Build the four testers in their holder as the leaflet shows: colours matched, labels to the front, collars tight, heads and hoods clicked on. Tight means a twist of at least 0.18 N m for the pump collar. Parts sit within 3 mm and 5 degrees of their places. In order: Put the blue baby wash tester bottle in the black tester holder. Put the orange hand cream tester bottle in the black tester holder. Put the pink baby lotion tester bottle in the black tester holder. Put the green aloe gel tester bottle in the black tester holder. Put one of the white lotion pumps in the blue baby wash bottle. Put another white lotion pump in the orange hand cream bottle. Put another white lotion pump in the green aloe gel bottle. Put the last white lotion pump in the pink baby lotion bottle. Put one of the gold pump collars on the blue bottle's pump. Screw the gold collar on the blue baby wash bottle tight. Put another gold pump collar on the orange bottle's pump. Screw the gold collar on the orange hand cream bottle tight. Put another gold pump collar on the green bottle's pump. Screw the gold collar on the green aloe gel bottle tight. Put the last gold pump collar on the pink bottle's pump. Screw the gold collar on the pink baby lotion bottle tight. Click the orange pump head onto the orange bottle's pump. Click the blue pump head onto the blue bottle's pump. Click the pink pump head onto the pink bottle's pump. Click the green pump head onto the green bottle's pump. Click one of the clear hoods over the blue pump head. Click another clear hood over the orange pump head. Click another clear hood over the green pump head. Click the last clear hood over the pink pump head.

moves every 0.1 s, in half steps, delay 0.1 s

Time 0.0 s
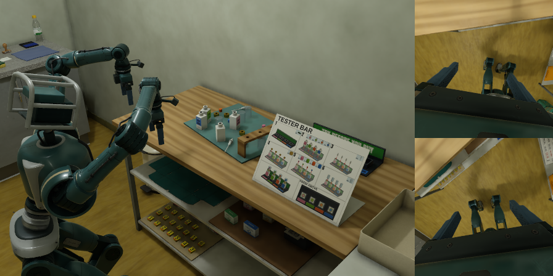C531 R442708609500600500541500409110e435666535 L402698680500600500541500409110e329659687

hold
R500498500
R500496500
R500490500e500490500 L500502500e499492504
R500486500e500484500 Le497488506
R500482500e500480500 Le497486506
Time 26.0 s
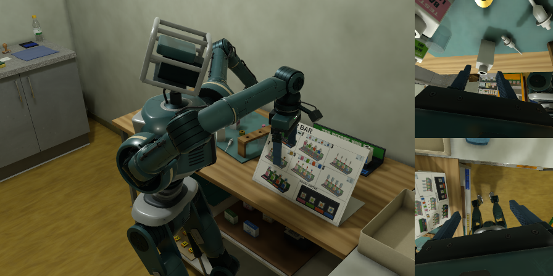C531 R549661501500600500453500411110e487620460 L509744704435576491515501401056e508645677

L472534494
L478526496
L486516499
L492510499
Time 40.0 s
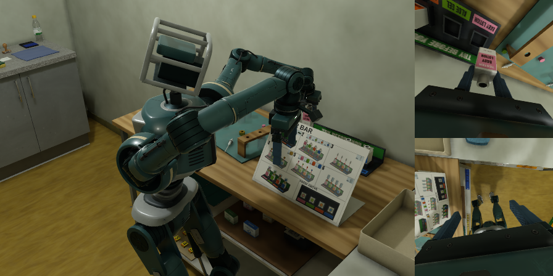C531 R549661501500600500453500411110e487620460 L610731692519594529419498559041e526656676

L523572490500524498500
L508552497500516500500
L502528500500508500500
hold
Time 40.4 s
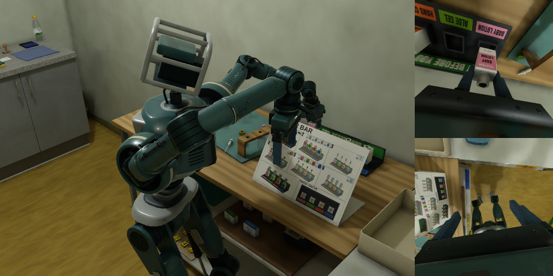C531 R549661501500600500453500411110e487620460 L615745690524594525430499571041e533663675

L498500500
hold
hold
hold
L500506500
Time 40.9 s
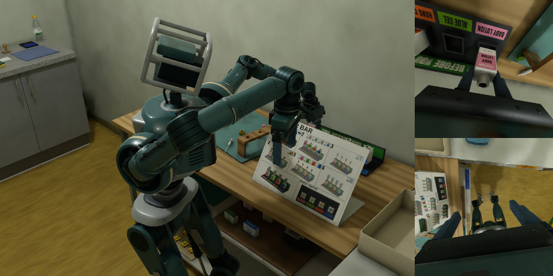C531 R549661501500600500453500411110e487620460 L615745690524594525430499572041e533663675

L500512500
L500520500
L500526502
L500528502
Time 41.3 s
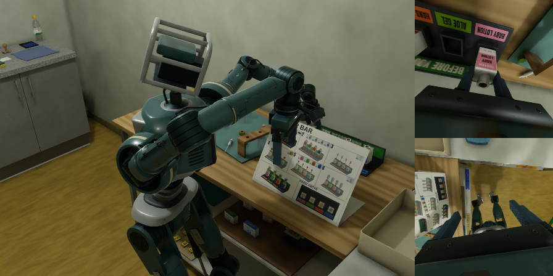C531 R549661501500600500453500411110e487620460 L615749690524594525430499572041e534664674

L500528500
L500522498
L500514500
hold
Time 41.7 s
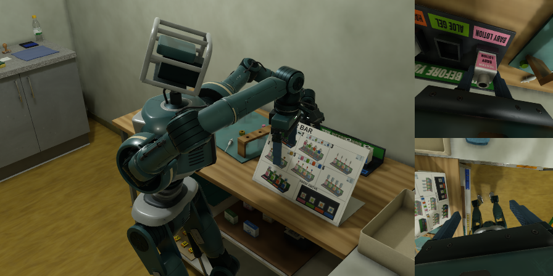C531 R549661501500600500453500411110e487620460 L615754690524594525430499572041e536666674

hold
hold
L500500500500500500511
hold
hold
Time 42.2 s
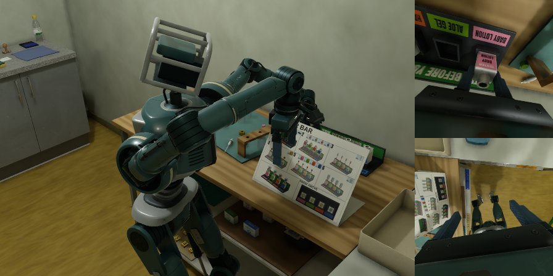C531 R549661501500600500453500411110e487620460 L615754690524594525430499572046e536666674

hold
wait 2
L500476500
L498450500500498500504
L485432507500488498500
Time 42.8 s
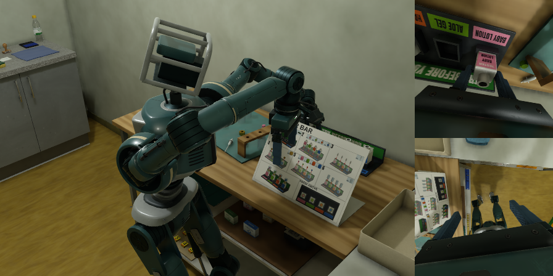C531 R549661501500600500453500411110e487620460 L615753690524594525430499572052e535666674

L469428516502476498500
L437434533504464496500
L406450547506454496500
L385470557508446497500e436442503
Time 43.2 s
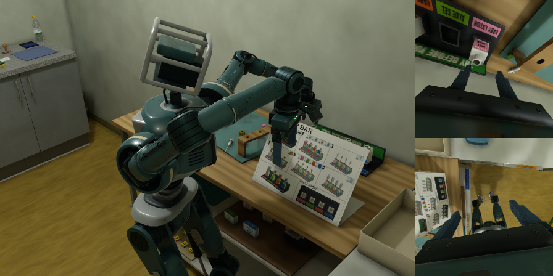C531 R550661501500600500453500411110e487620460 L608738694521593531419499559056e527656676

L379488559508442497500e444450498
L379502559508438499500e456458495
L377508559510434501500
L375510558510432501500
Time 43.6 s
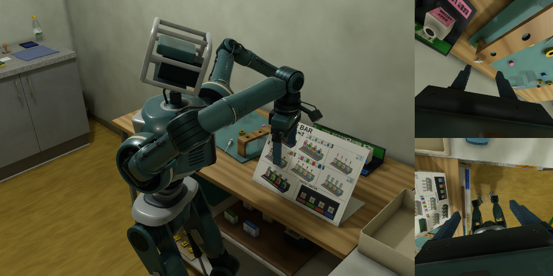C531 R549661501500600500454500411110e487620460 L583734707508590543402499520056e515644676

L375510556512432501500
L375510554512430503500
L375510554510432505500
L375510554510436507500
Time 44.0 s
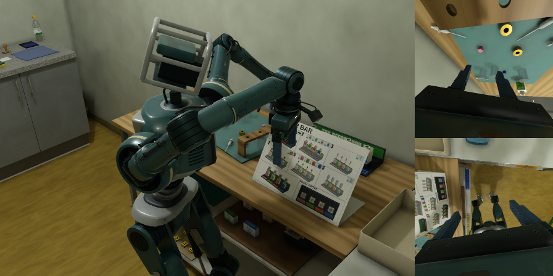C531 R549661501500600500453500411110e487620460 L555736720484586549405500468056e510639674

L376510552510436507500e492512505
L378510551507440509500
L380510549505446508500
L380510549505454508500
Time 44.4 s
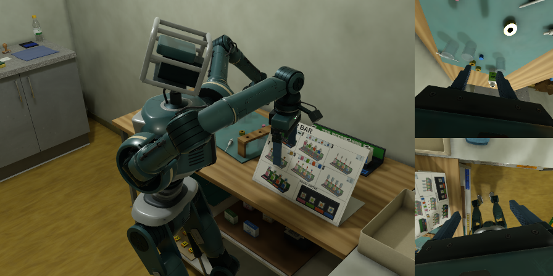C531 R549661501500600500453500411110e487620460 L528738732458581541431500428056e509641675

L382510549506462506500
L394510546506478506500
L411508541504492506500
L431506533502500504500
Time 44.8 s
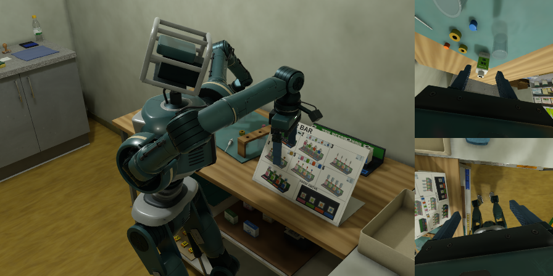C531 R549661501500600500453500411110e487620460 L505739742445578530453501412056e507647678

L452504524
L475502512
L492500503
L498498500500500502500
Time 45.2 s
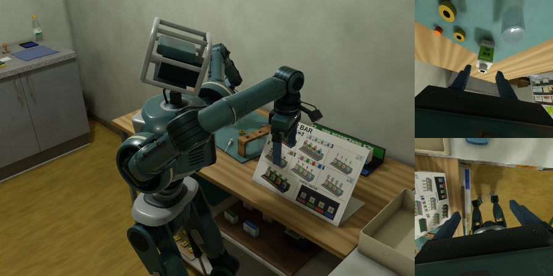C531 R549661501500600500453500411110e487620460 L492741749443576531453501412056e503650679

hold
hold
hold
L492514505
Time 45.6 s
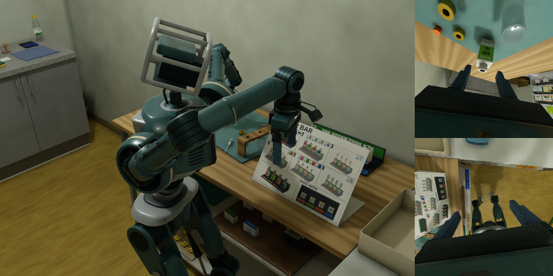C531 R549661501500600500453500411110e487620460 L492740749442575531453500411056e503650679

L481528511
L475538514
L473540514e487540509
L477534512e477538506
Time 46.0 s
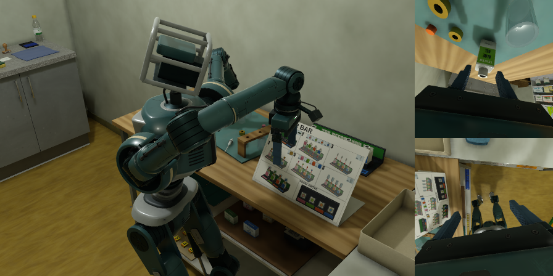C531 R549661501500600500454500411110e487620460 L488745751442575531453500412056e503655680

L479524508e476530504
L485516507e480524502
L492510505e486516501
L498506502e492510501
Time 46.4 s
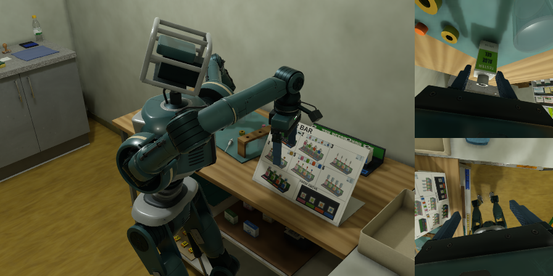C531 R549661501500600500453500411110e487620460 L484751754442575531453500412056e498662681

hold
hold
L498498500500500502460
L500500500500500502460
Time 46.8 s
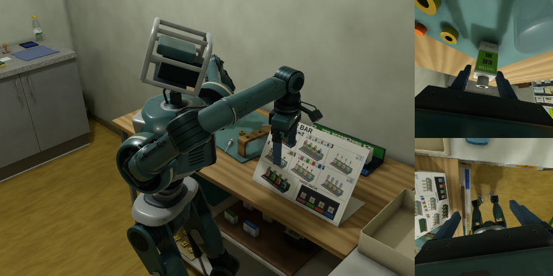C531 R549661501500600500453500411110e487620460 L483752754442575531453500412056e497663681

L500500500500500500460
L500500500500500500460
L500500500500500500490
L500500500500500500490
L500500500500500500490
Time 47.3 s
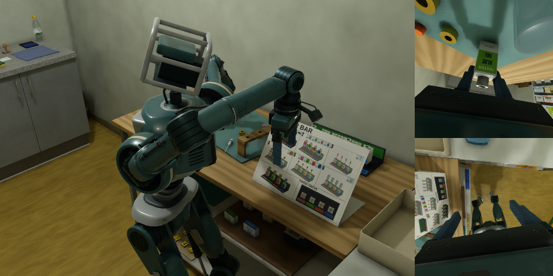C531 R549661501500600500453500411110e487620460 L483752754441575531453500412041e497663681

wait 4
L500480500e484488497
L502460498500502500500e476472494
L508442495500506498500e479450490
L523432490500512500500e485436485
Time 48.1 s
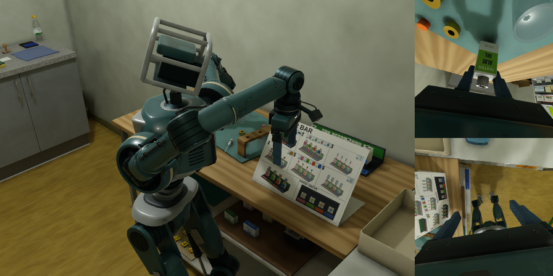C531 R549661501500600500454500411110e487620460 L483748753441575531453500412041e495660681

L552426476500522500500e498420480
L583432460500528500500e516412473
L604446450500532500500
L613464445500534500500
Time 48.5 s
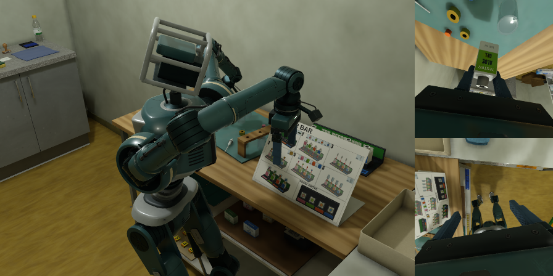C531 R549661501500600500453500411110e487620460 L497731747448575541438500422041e494643676

L617476443500536500500
L619484441498540500500
L621490441498542500500
L623492441500544500500e520490496
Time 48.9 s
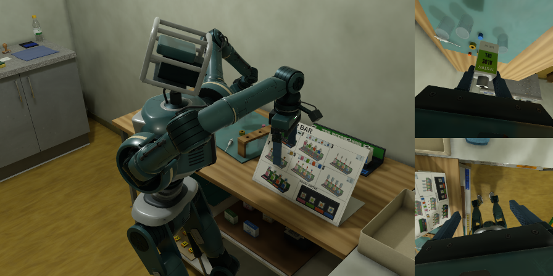C531 R549661501500600500453500411110e487620460 L523726733462575554418499443041e500633672

L623492441500544500500e520498500
L623490441498544498500
L623490439498546500500
L621490439500546500500
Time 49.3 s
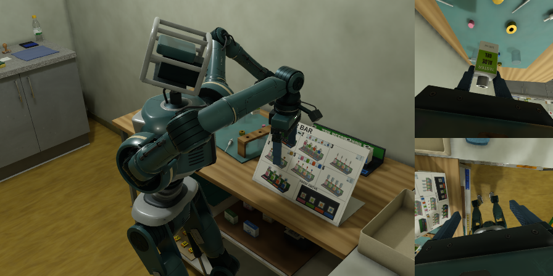C531 R549661501500600500453500411110e487620460 L550724720482576563404499473041e505632671

L623490437500546498500
L623490437500546498500e531522508
L623490437500546500500e535530511
L623490437500546500500
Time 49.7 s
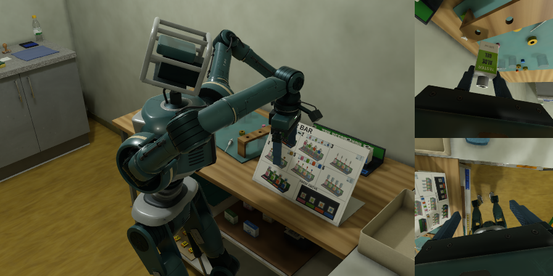C531 R549661501500600500453500411110e487620460 L577722705504576565400499508041e512635672

L623490437500546500500
L623492435500544498500
L621502435500540498500
L619514435500538498500
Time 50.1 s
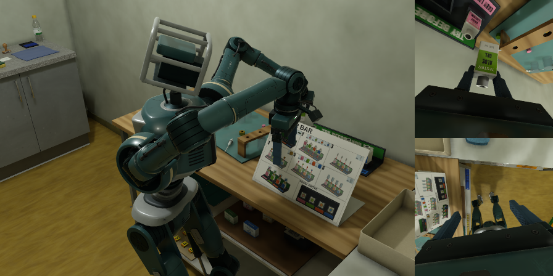C531 R549661501500600500453500411110e487620460 L603721691525576560408499540041e523643673

L613536439500538498500
L603558444500536498500
L578578458500530500500
L550586472500524500500
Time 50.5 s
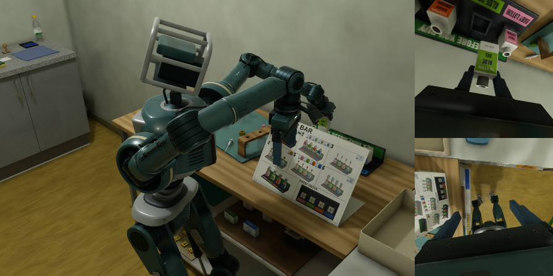C531 R549661501500600500453500411110e487620460 L626730677540576551422499563041e536660673

L527576486500518498500
L510556495500512498500
L500530500
hold
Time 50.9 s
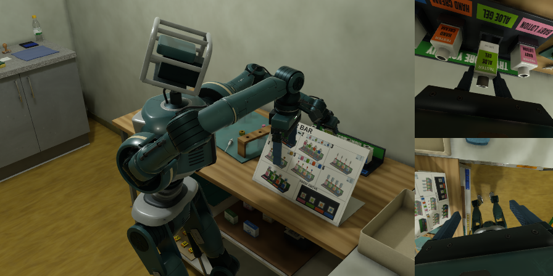C531 R549661501500600500453500411110e487620460 L631745674546576546430499572041e541671671

hold
L500500500
hold
hold
hold
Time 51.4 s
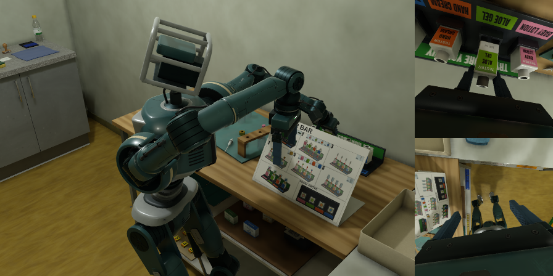C531 R549661501500600500453500411110e487620460 L631745674546576546430499572041e541672671

L500504500
L502510502
L502520502502500500500
L500526500
L498530500
